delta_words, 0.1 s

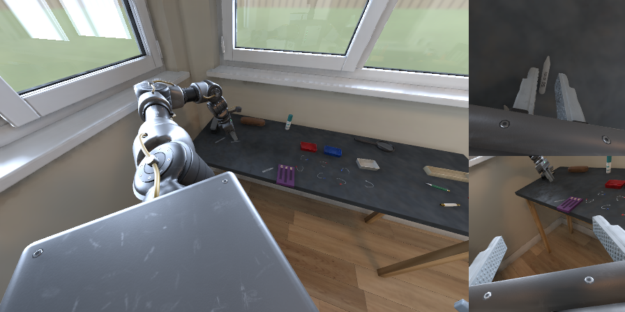R 411 340 37, -54 22 81, 83 4 55, 110. L 2 532 695, 39 92 7, 17 0 -99, 23. Camera 1329, 0 70 71, 100 0 0

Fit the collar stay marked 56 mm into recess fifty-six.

R right 0 L right 5 down 16 away 1 ccw 1 close 3
